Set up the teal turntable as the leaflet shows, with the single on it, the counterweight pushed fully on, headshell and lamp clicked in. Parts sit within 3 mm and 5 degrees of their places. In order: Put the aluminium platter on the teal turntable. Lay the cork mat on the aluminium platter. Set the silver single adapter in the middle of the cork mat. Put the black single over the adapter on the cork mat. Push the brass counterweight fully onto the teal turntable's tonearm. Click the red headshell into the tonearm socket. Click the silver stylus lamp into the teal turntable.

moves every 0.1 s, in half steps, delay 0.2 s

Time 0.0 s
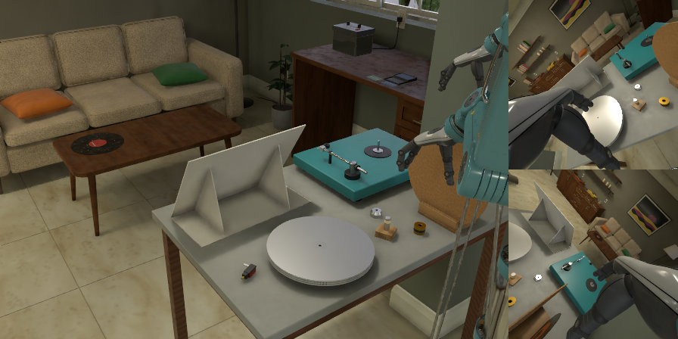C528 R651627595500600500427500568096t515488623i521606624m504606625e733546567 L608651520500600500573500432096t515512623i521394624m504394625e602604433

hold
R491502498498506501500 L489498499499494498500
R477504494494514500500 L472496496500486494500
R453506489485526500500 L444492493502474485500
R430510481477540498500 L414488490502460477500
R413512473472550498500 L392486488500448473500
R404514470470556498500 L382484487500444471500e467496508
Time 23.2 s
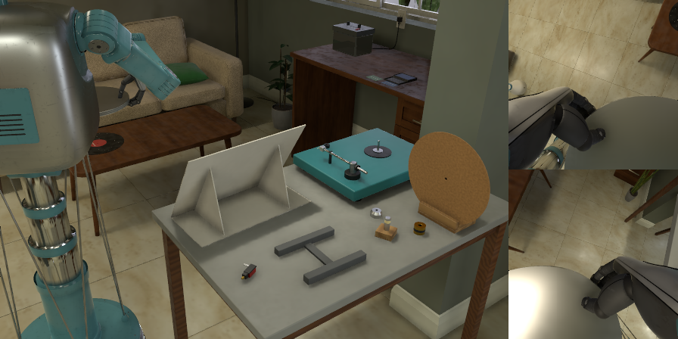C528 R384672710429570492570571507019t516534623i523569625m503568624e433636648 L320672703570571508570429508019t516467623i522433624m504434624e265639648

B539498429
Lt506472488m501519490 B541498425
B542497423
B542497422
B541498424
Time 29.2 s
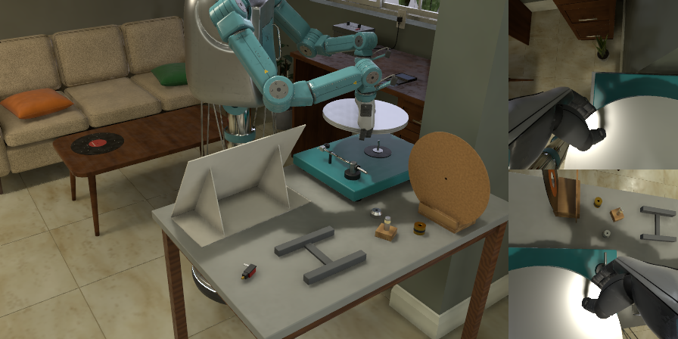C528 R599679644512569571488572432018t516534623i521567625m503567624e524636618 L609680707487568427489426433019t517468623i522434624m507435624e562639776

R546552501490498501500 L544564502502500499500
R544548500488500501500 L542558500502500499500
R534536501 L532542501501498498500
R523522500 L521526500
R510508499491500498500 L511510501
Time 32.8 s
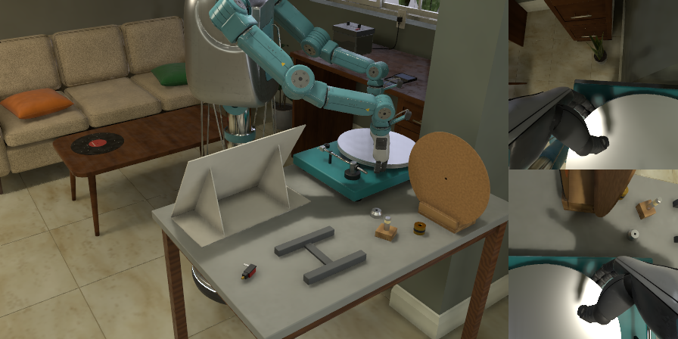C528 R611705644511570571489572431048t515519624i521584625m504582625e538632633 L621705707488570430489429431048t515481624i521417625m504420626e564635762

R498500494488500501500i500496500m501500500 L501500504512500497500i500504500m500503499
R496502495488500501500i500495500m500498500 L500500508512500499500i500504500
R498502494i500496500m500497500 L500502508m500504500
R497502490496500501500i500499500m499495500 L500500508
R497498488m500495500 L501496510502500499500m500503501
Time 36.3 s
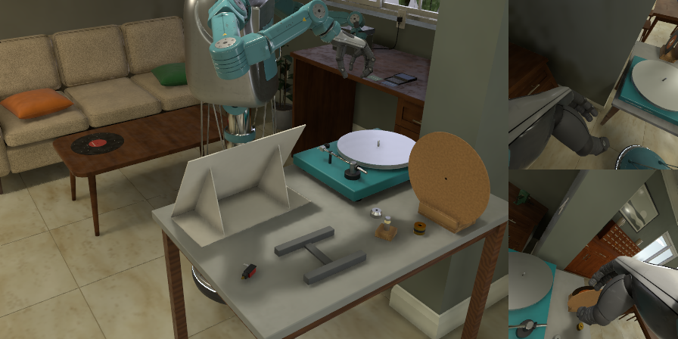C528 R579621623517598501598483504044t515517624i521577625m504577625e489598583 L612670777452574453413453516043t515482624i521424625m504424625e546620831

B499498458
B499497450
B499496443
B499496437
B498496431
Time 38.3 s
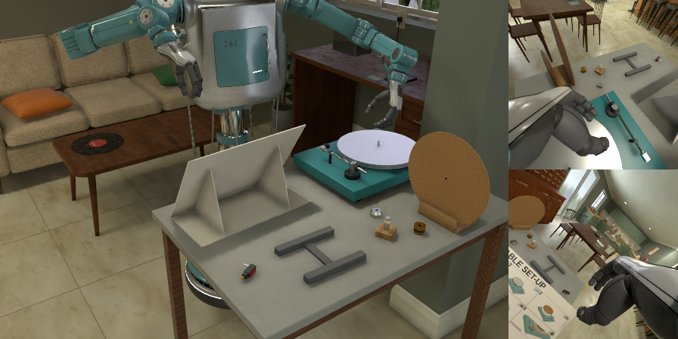C528 R459621583511598486562482423044t515517624i521577625m504577625e374598631 L602670649433574511461453579043t515482624i521424625m504424625e606620735

hold
hold
hold
hold
hold
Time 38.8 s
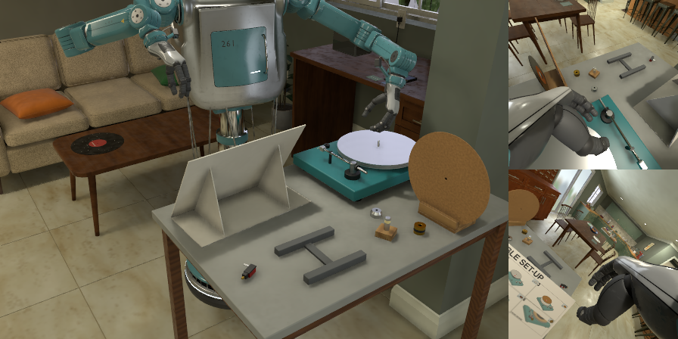C528 R453621584510598486558483421044t515517624i521577625m504577625e369598637 L599670644434574513464453581043t515482624i521424625m504424625e607620728

hold
B500500497
B500499485
B499498468
B499497452
B499496441
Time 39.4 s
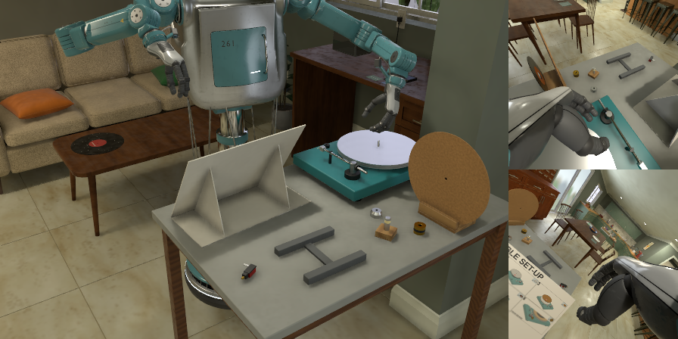C528 R449621585510598486556483419044t515517624i521577625m504577625e365598643 L597670641434574515467453582043t515482624i521424625m504424625e607620723

B498496436
B498496437
B499496444
B499497456
B499499473
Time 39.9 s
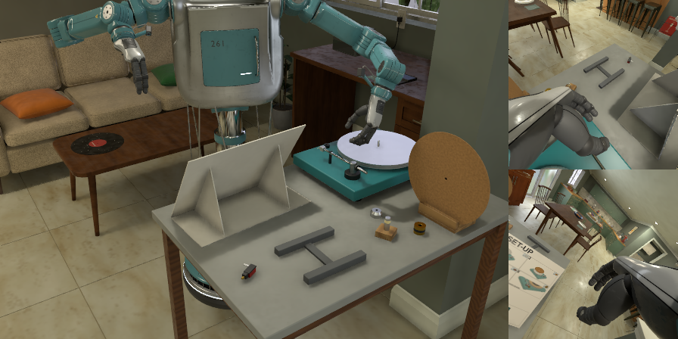C528 R419621596507598484536482409044t515517624i521577625m504577625e350598671 L576670616439574530486453587043t515482624i521424625m504424625e603620694

B500500490
hold
hold
hold
hold
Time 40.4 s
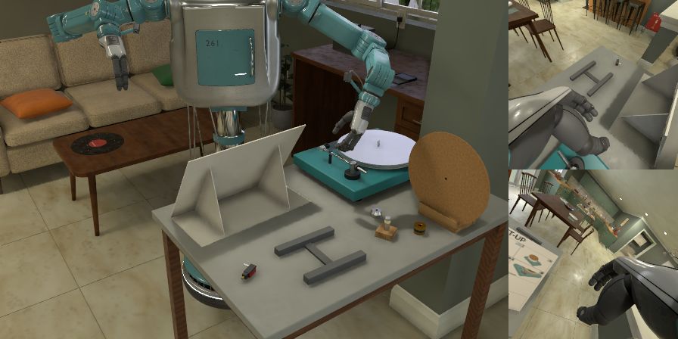C528 R411621600505598483530482406044t515517624i521577625m504577625e348598677 L568670610441574534492453588043t515482624i521424625m504424625e602620688

hold
hold
hold
hold
L512494499494508495500t500498500i500503500m500504500
L528488496488516487500t500492500i500509500m500505500
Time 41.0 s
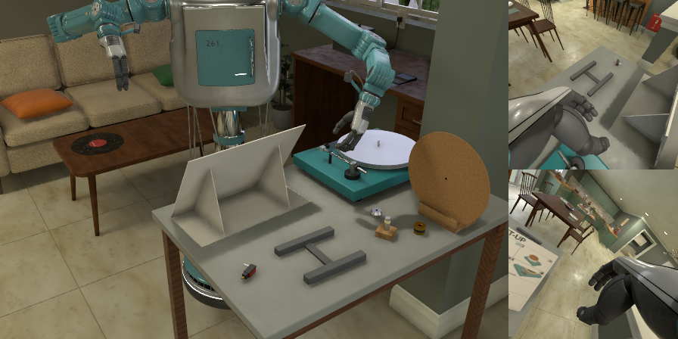C528 R410621600505598483530483406044t515517624i521577625m504577625e348598677 L568670610441574534492453588043t515482624i521424625m504424625e602620688

L550480494477528478500t500491500i500505500m500505500
L567474493469540472500t500497500i500505500m500505500
L577470494465548466500t500498500i500504500m500505500
L583470492462550463500t500499500i500502500m500501500
L586470494462550463500t501486497i500509498m500504498
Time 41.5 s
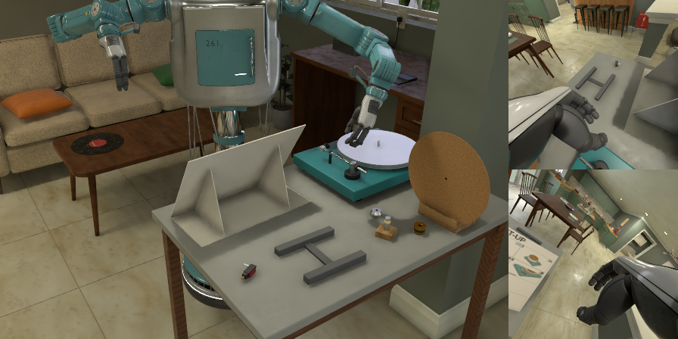C528 R410621600505598483530482406044t515517624i521577625m504577625e348598677 L581666609463588530508471595029t515475624i521431625m504431625e605615690

L584472496462552463500t500498500i500501500m500501500
L584472496462552463500t500494499i500506499m500504500
L586472496462550461500t499505502i500496501m500499501
L586474496462550461500m500499500
L587474498462552463500
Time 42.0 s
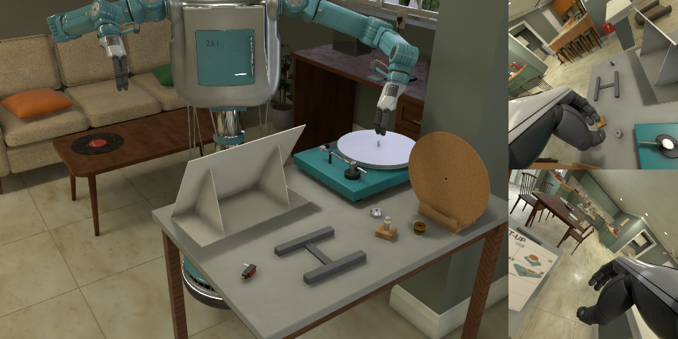C528 R410621600505598483530482406044t515517624i521577625m504577625e348598677 L605658606504600503546495589017t515468623i521438625m504435625e609607696

L585476498463550465500
L579478498465546466500
L560484497473534472500
L539490499482524482500
L521496500493512490500
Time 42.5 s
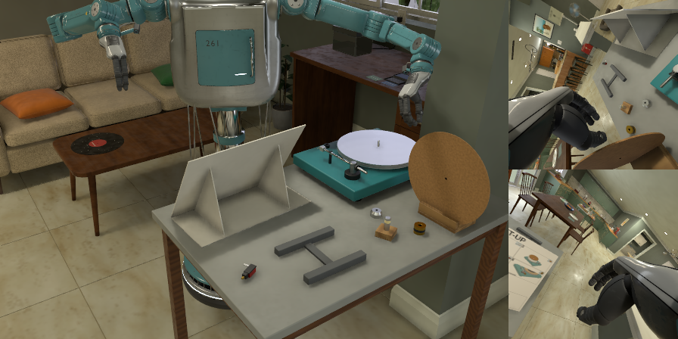C528 R411621600505598483530482406044t515517624i521577625m504577625e348598677 L626652604527590467577501564024t515472625i521434625m504434625e611605700

hold
hold
L499500498500500500500
hold
hold
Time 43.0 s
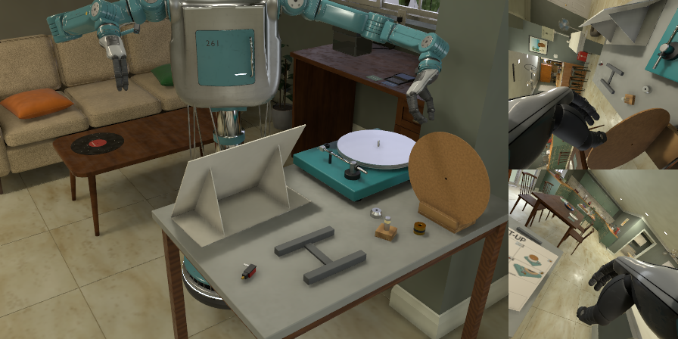C528 R410621600505598483530483406044t515517624i521577625m504577625e348598677 L631650604530585457583499556024t515472625i521433625m504434625e610607700

L501508498
L504516493
L510528485
L512536478
L510536478
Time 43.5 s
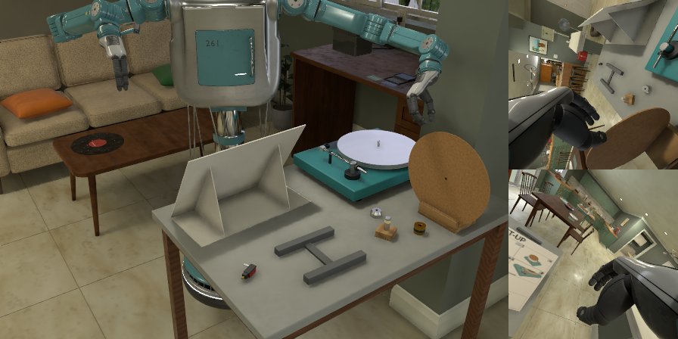C528 R410621600505598483530482406044t515517624i521577625m504577625e348598677 L632652603530585457583499555024t515472625i521433625m504434625e610608698

L510532483
L509522487
L506514492
hold
L500504500
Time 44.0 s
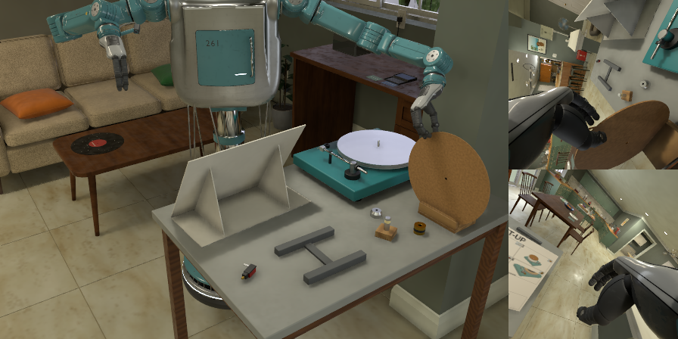C528 R410621600505598483530483406044t515517624i521577625m504577625e348598677 L635661598530585457583499555024t515472625i521433625m504434625e605614689

hold
L500500500
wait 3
L502498501
hold
hold
